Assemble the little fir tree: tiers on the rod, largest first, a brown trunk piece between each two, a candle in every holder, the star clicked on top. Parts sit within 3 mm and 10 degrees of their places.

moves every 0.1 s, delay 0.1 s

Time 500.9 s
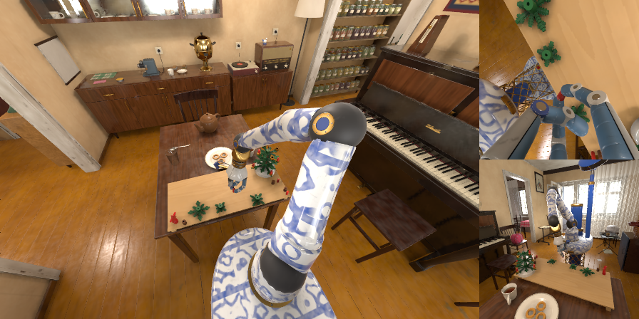C548 R495659349483597482566525571020t500528602i511505647m488505647e545549312 E482547

R551492518500505499500e521500488
R551492517500505499500e518501490
R551491518500504499500e517503491
R551491518500504500500e517505493
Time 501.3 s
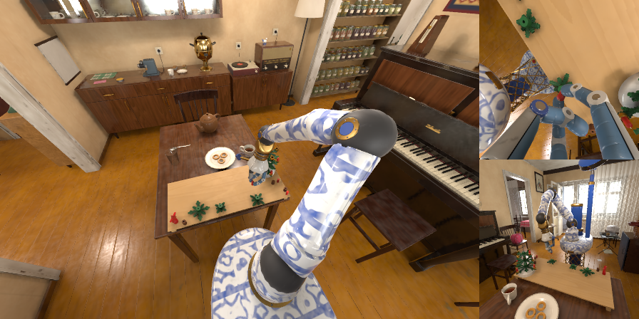C548 R517656357482597484571524566020t500528602i511505647m488505647e555549307 E482547

R551491518499505500500e517506496
R550491520499505499500e516508499
R549490522500504499500e516510502
R547488526500504499500e515512506
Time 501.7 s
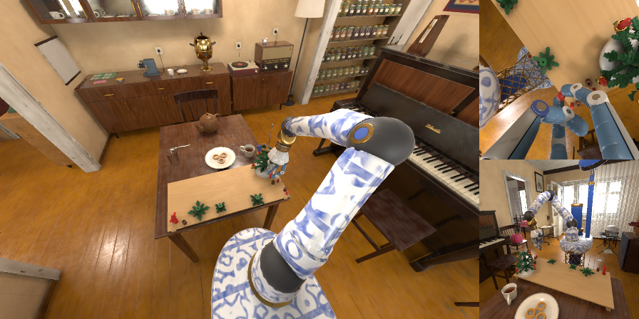C548 R538651365481597484576525561020t500528602i511505647m488505647e563551304 E482547

R543486529500505499500e513515511
R537484535500504499500
R530481540500504499500
R518479545500504499500
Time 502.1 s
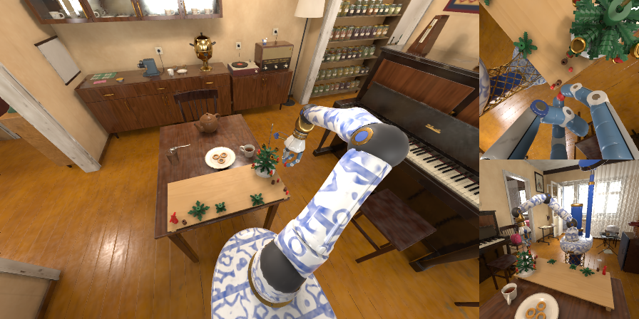C548 R556645378480597485579525556020t500528602i511505647m488505647e568558309 E482547

R506479547501503499500
R496481545501502499500
R489484538501502499500
R482491524
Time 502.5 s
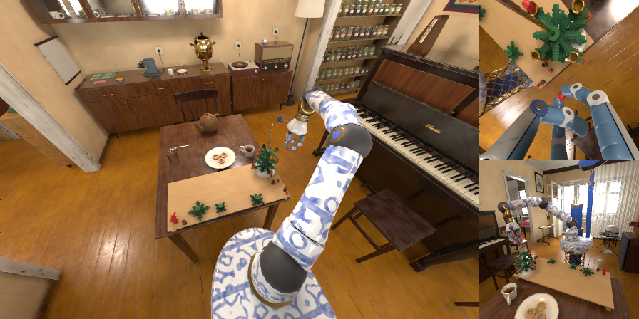C548 R559636397479597486582525552020t500528602i511505647m488505647e566568323 E482547

R478498511500501500500
R481502502e497499501
R486503499e501497497
R493501498501500500500
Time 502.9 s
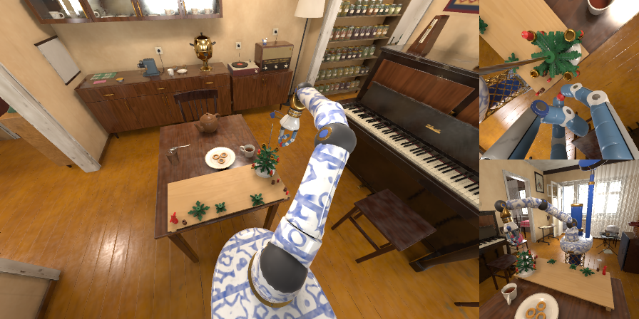C548 R552636401480597486582525551020t500528602i511505647m488505647e561571329 E482547

R497500499
hold
hold
R498502503
R497504505
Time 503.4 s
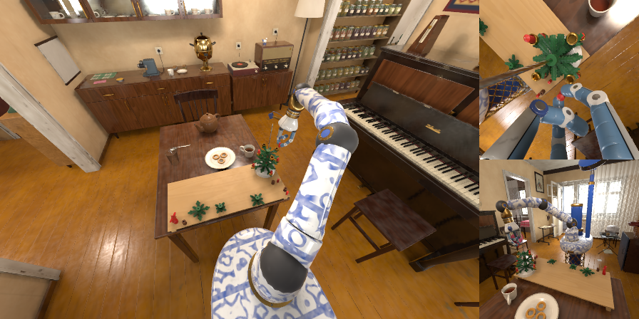C548 R550636401480597487582524551020t500529602i511505647m488505647e562571328 E482547

R496508507
R495510508
R497511505
R499509502
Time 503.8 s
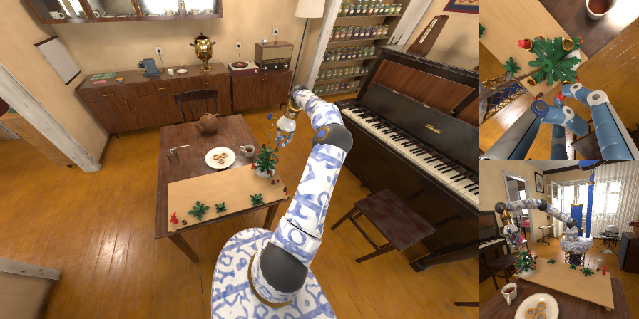C548 R549639404479597487582524551020t500528602i511505647m488505647e560573331 E482547

R500508500
R500507500
R500506500
R500505500
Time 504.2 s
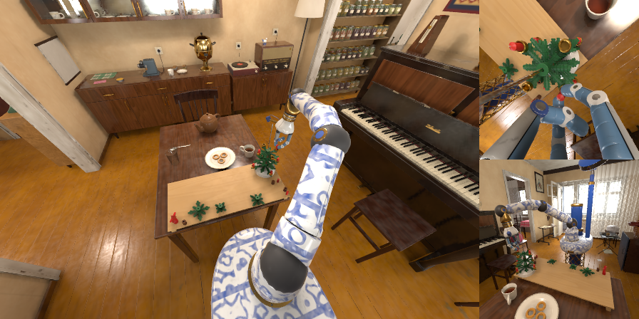C548 R548643404480597487582524551020t500528602i511505647m488505647e561575332 E482547

R500503500
hold
hold
hold
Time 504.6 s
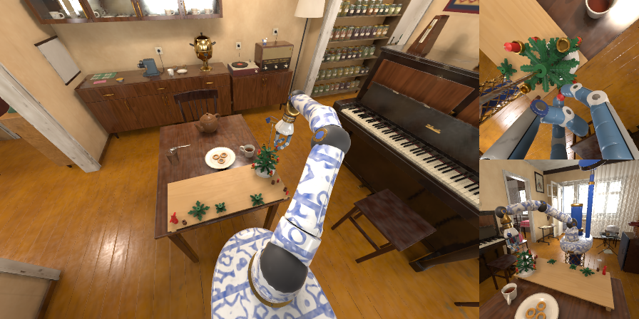C548 R548644404480597487582524551020t500528602i511505647m488505647e561575332 E482547

hold
Rt500500498i509505500m491505500
Ri508505499m492505499
Rt500500499i508504499m492505499
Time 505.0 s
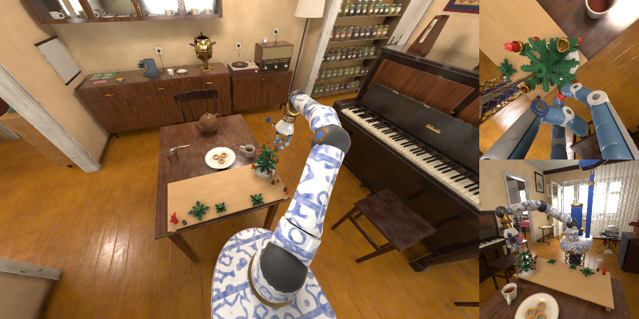C548 R548644404480597487582524551021t500528602i512506646m488506647e561575332 E482547

Rt500500501i507504500m493504500
Rt500500502i503502501m497502500
Ri500501501m500501500
hold
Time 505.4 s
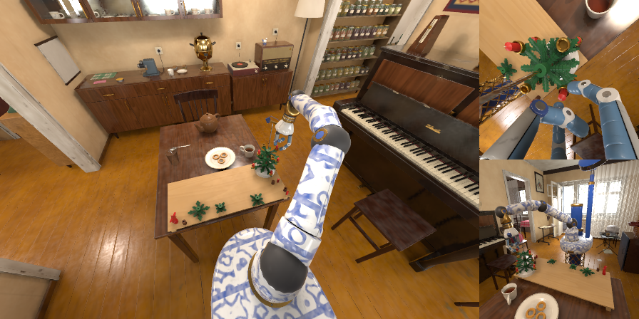C548 R548644404480597487582524551035t500529602i521511646m479512647e561575332 E482547

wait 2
R500495500
R500489499500501500500
R502482496500503500500
R506479493500506500500
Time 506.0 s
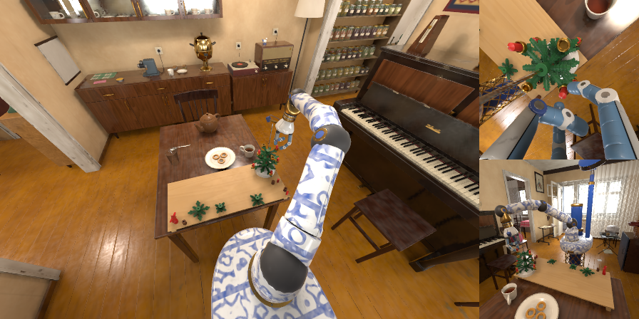C548 R548642404480597487583524551034t500529602i520511647m480512646e560574331 E482547

R510483486500510500500
R514492480500514500500
R511503478500517500500
R507513479499518500500e511485476
